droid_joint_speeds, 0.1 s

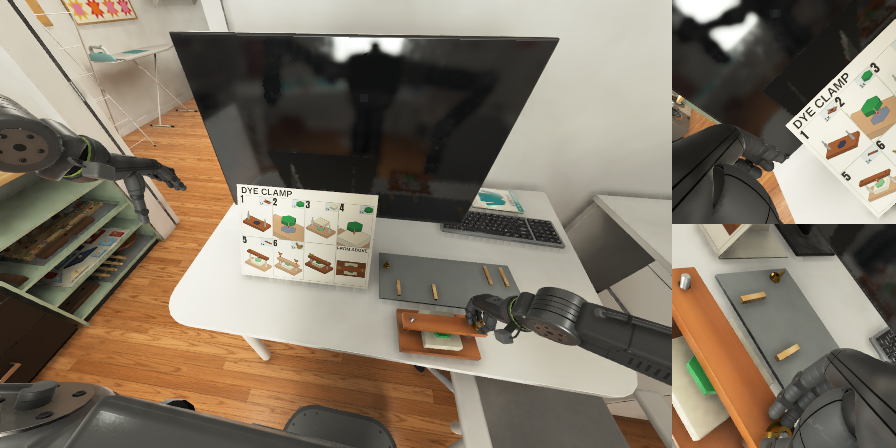R joints 83 78 -116 124 52 -43 39, 391 -287 100, -19 -8 -98, 90 37 -21, 14, tips 12 25 104, 18 51 105, 3 52 106, -10 53 103, -23 54 92. L joints 32 118 -26 125 99 -50 26, 403 401 382, 0 0 -100, -100 0 0, 81, tips 13 10 103, 18 -89 104, 3 -90 105, -11 -90 102, -24 -88 86. Torso joints 742. Base. Camera 132 14 663, 69 12 -72, 17 -99 0

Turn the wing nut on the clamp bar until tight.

[0.00, 0.00, 0.00, 0.00, 0.00, 0.00, 0.00, 0.87, 0.000, 0.000, 0.000, 0.000, 0.000, 0.000, 0.000, 0.000, 0.000, 0.000, 0.000, 0.000, 0.000, 0.000, 0.000, 0.00, 0.00, 0.00, 0.00, 0.00, 0.00, 0.00, 0.00, 0.000, 0.000, 0.000, 0.000, 0.000, 0.000, 0.000, 0.000, 0.000, 0.000, 0.000, 0.000, 0.000, 0.000, 0.000, 0.000, 0.000, 0.000, 0.00]
